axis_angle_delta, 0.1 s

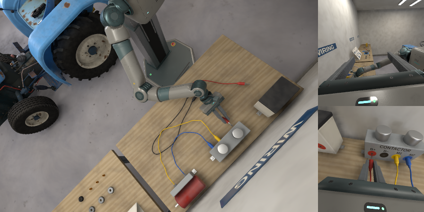R 808 -298 58, 73 -11 -68, -15 -99 0, 16. L 545 88 572, -18 -98 -7, -98 17 10, 128. Base. Camera 837 -506 1181, -33 4 -94, 77 59 -24

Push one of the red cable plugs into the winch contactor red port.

right position: 1.8 -0.3 0.0; rotation: -0.35 -0.34 -0.87 0.1; gripper: 0.0
left position: 0.0 0.0 0.0
base: 0.0 0.0 0.0
